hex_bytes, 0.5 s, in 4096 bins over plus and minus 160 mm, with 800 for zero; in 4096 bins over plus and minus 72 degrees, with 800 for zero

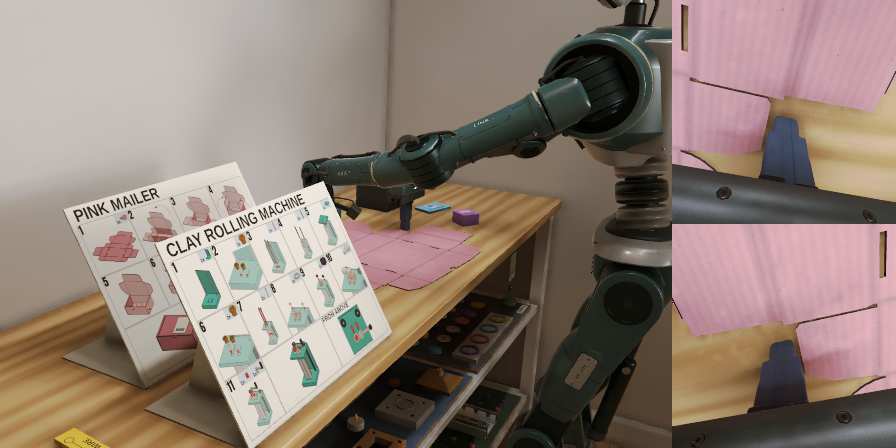R 193 557 1794, 0 100 1, -59 0 -81, 0. L -30 557 1492, 1 100 0, -59 1 -81, 0. Base. Camera 570, 0 30 96, 100 -2 0

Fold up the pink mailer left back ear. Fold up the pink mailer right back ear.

7F884D75C800800800FFF8037B47527FA7FE7FEFFF800800800
